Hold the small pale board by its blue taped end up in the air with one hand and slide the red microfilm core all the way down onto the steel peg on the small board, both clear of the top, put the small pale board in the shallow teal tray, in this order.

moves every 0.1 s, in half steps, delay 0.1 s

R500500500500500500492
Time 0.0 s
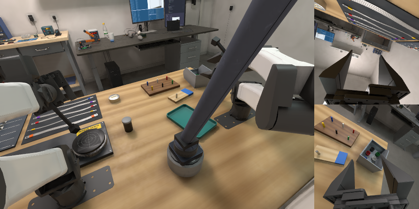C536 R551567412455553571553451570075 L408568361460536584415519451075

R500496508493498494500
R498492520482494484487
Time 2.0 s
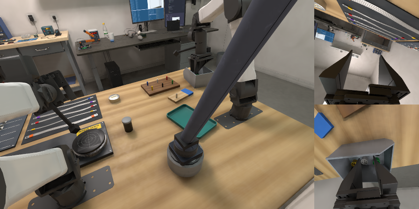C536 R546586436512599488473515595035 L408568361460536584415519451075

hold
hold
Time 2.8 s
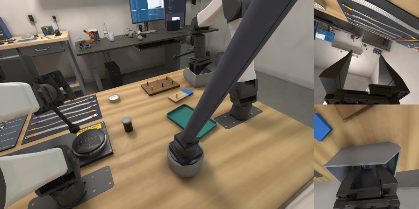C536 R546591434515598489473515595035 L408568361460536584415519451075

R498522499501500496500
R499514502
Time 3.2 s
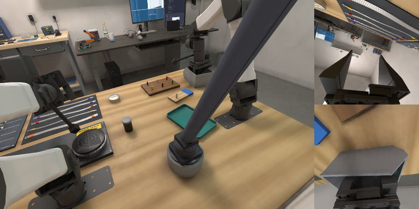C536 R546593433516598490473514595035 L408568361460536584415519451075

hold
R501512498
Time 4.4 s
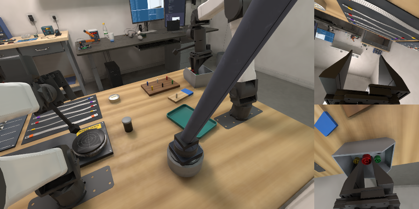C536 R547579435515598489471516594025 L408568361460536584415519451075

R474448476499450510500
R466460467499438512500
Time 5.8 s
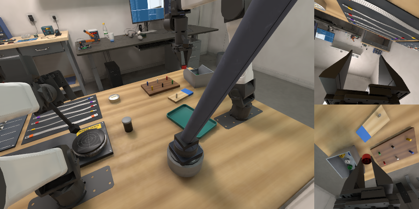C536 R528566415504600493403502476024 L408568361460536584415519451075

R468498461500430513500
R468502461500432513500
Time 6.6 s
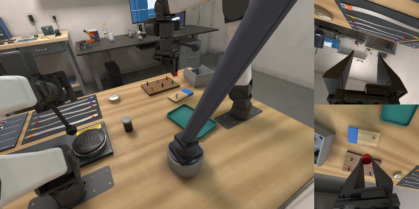C536 R517569402498600492456492411024 L412569361471545585408510463067

R467512463498432514500 L558498502469558514494
R465514463500432515500 L558496502471562512500
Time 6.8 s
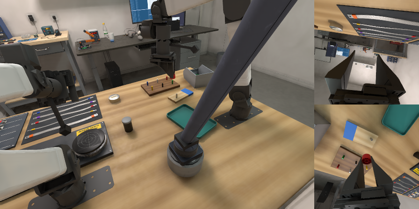C536 R514570399497599490478490403024 L417569361483552584402502479061

R467516463500432515500 L558496502474562511495
R468516461499432516500 L562496502478564510500
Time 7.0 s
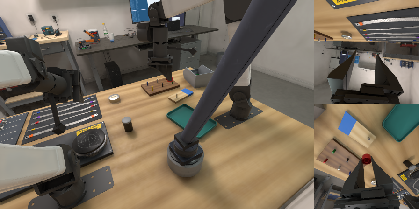C536 R510573395496599489506489401024 L424569361501562578400495505050

R468518461499432516500 L562494502481566507496
R468520461499432516500 L565494500484568506500
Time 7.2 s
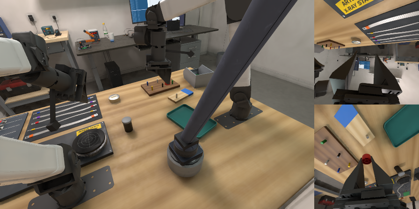C536 R507575392494599487529489405024 L430569361514568572404493525046

R468522461500432515500 L566492501486568504500
R470522462499434516500 L567492499489568501500
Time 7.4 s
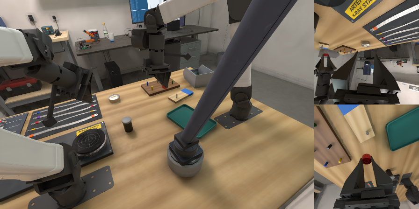C536 R504577389493599485550491414024 L436569361528572563412493547046

R470522460499434516500 L565490498491568495500
R475532464499442512500 L565492500494568492500
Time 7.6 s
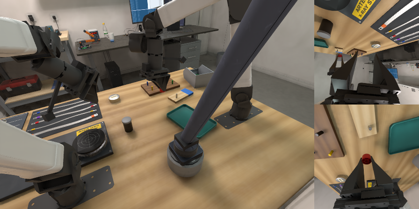C536 R501580385493598484569493427024 L442568360541575552425495566046

R478542469498454508500 L562492502497564491500
R487546480498472506500 L556496502499556489500
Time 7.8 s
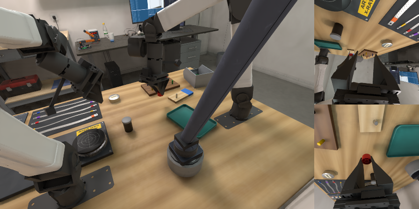C536 R499583382493598482581496441024 L448568360553574540441498581046

R495546488498486501500 L546496501501542490500
R500534492 L529498500500526494500
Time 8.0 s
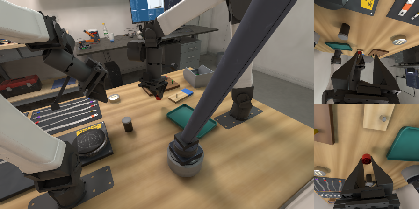C536 R498586381491598482585498448024 L453568360562573530456500590046

L514496502
R500512494 L505496504501504498500
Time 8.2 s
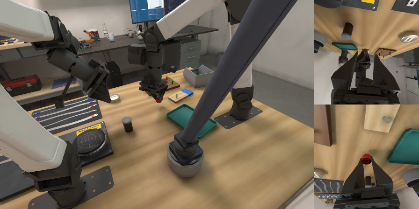C536 R498588381492598482586497448024 L455568360564572526463501593046

hold
R502512494
R503518497503500497500
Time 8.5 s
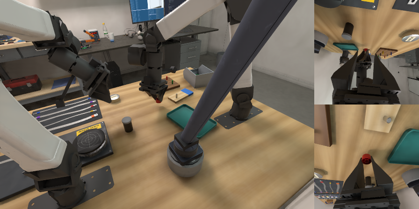C536 R498588381492598482586497448024 L455568360564572525463501593046

R502526499510500493500
R501534502513500491500
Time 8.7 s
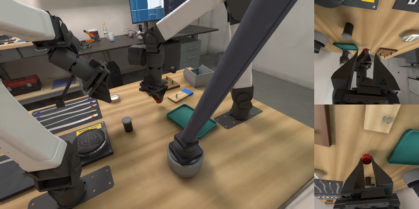C536 R498589381493598482585497448024 L455568360564572525463501593046

R499538502513500491500
R501534502
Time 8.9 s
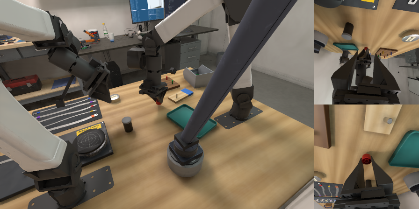C536 R498592382495599488585498448024 L455568360564572525463501593046

R502526501506500495500
R504518499
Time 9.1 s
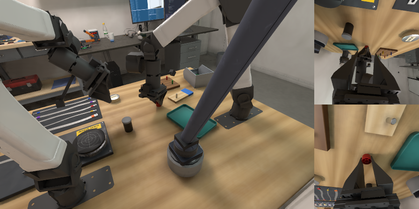C536 R498594382496599490585498448024 L455568360564572525463501593046

hold
hold
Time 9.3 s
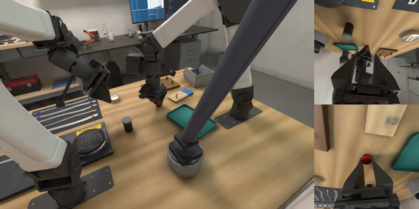C536 R498594382496599491585498448024 L455568360564572525463501593046

R502514499
R502510499501500498518
hold
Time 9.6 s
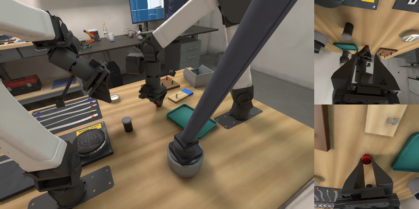C536 R498594382496599490585498448040 L455568360564572525463501593046

hold
hold
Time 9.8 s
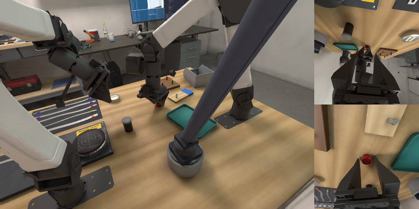C536 R498594382497599491585498448042 L455568360564572525463501593046

R502506499
R502482501500500500500
R505454504499504502508
R517426513496512507500
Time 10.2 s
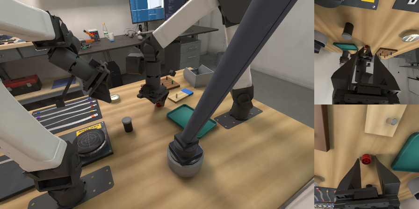C536 R499593382498599490585496447042 L455568360564572525463501593046

R532410526492524512514
R555416539487536515500
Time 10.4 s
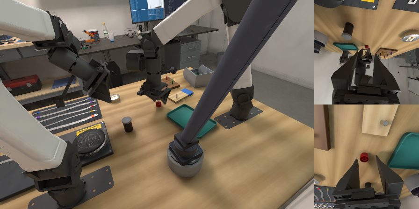C536 R501587383497599488583496444059 L455568360564572525463501593046

R572436544483542514510
R585460550482546518500
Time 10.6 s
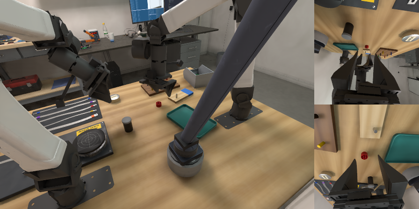C536 R506579388489598485575498434070 L455568360564572525463501593046

R594484555482548520503
R591510552484544520500
